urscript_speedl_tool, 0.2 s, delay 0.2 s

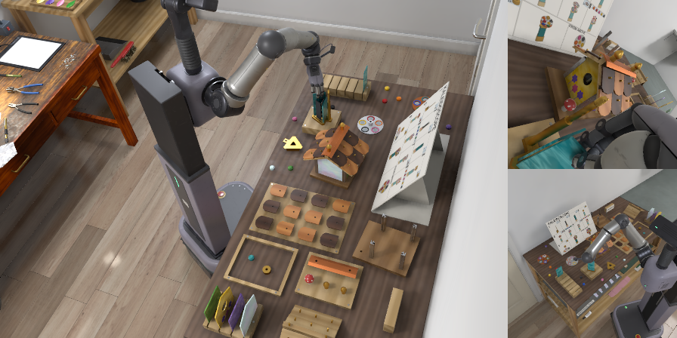R 65 1374 1469, 0 100 -4, 7 -4 -100, 0, tips 13 34 105, 21 45 106, 5 46 105, -8 34 48. Base. Camera 1527, -10 77 63, 99 13 0

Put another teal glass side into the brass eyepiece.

speedl(in_tool([-0.002, 0.001, 0.000, 0.00, 0.00, 0.00]), a=5)
rq_move(255)
set_thumb([-0.004, -0.014, 0.007])
set_index([0.002, 0.005, 0.001])
set_middle([-0.001, 0.008, 0.001])
set_ring([0.000, -0.005, 0.001])
set_base([0.000, 0.000, 0.00])
